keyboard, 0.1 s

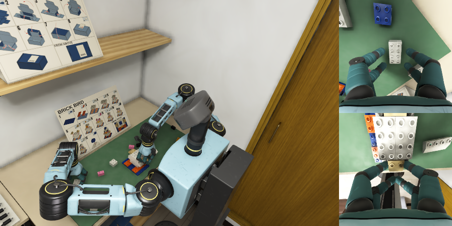R 2 942 817, 2 100 3, 62 -4 78, 25, tips 19 -19 130, 19 22 131, -19 5 128, -19 -5 128. L -330 968 668, 0 100 0, -100 0 -3, 41, tips 18 29 131, 19 -29 131, -19 -28 131, -19 28 131. Base. Camera 1027, 8 59 80, 99 -14 0

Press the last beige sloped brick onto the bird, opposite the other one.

R> f2 x15 L> x1
